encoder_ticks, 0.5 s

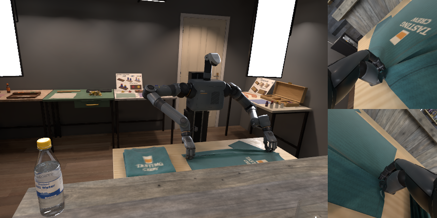R joints 41 90 -66 120 -139 43 -113, 471 -272 23, 1 0 -100, 100 -1 1, 0, tips 17 46 120, 25 60 124, 6 60 124, -13 55 121. L joints -13 54 -13 125 25 -58 37, 478 327 23, 0 0 -100, -100 1 0, 1, tips 18 -43 121, 25 -60 124, 6 -61 124, -13 -56 121. Torso joints 647. Base. Camera 1677 -775 729, -93 24 -28, 24 97 3
2517,3070,1296,3418,464,2535,766,0,17,46,120,25,60,124,6,60,124,-13,55,121,1898,2667,1895,3469,2336,1383,2468,1,18,-43,121,25,-60,124,6,-61,124,-13,-56,121,647,0,0,2048

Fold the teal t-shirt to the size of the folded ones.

2563,3095,1314,3412,564,2548,698,0,21,69,108,23,41,116,6,52,121,-13,55,121,1949,2704,1919,3487,2401,1331,2475,0,21,-68,108,23,-41,116,6,-51,120,-13,-55,121,646,0,0,2048
